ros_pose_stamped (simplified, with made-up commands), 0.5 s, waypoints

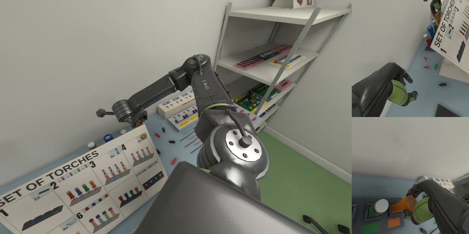R 458 -348 127, 0 0 -100, 52 -86 0, 30, tips 14 24 124, 24 69 126, 6 68 125, -10 40 60, -21 41 54. L 557 195 231, 0 0 -100, -50 87 0, 13, tips 15 -27 124, 15 -66 125, 7 -44 74, -10 -40 66, -21 -39 60. Base. Head -59 44. Camera 66 -71 618, 37 -62 -70, -86 -51 0
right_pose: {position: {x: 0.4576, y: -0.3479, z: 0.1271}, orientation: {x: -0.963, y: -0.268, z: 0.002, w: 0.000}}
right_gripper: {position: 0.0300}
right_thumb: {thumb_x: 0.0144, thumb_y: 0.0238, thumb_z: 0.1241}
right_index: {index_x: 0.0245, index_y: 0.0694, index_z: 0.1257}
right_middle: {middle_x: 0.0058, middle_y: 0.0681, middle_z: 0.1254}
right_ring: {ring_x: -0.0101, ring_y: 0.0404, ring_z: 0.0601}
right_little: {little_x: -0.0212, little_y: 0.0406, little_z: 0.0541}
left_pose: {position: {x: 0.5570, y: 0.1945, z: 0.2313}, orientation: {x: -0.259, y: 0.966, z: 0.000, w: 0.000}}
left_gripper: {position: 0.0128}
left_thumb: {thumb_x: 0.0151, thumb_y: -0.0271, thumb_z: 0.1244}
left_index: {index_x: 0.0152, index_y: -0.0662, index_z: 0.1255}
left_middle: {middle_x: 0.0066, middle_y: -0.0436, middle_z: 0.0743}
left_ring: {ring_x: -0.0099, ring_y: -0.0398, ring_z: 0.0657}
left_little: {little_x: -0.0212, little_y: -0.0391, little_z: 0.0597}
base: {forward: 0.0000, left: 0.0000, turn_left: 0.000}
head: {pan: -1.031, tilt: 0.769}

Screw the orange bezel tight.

right_pose: {position: {x: 0.4579, y: -0.3468, z: 0.1261}, orientation: {x: -0.982, y: 0.189, z: 0.003, w: -0.003}}
right_gripper: {position: 0.0164}
right_thumb: {thumb_x: 0.0165, thumb_y: 0.0263, thumb_z: 0.1234}
right_index: {index_x: 0.0234, index_y: 0.0674, index_z: 0.1247}
right_middle: {middle_x: 0.0058, middle_y: 0.0673, middle_z: 0.1244}
right_ring: {ring_x: -0.0100, ring_y: 0.0421, ring_z: 0.0586}
right_little: {little_x: -0.0216, little_y: 0.0416, little_z: 0.0528}
left_pose: {position: {x: 0.5563, y: 0.1941, z: 0.2319}, orientation: {x: -0.257, y: 0.966, z: 0.000, w: 0.002}}
left_gripper: {position: 0.0116}
left_thumb: {thumb_x: 0.0155, thumb_y: -0.0273, thumb_z: 0.1244}
left_index: {index_x: 0.0147, index_y: -0.0657, index_z: 0.1253}
left_middle: {middle_x: 0.0065, middle_y: -0.0437, middle_z: 0.0743}
left_ring: {ring_x: -0.0100, ring_y: -0.0399, ring_z: 0.0657}
left_little: {little_x: -0.0209, little_y: -0.0390, little_z: 0.0597}
base: {forward: 0.0000, left: -0.0005, turn_left: -0.001}
head: {pan: -1.029, tilt: 0.769}
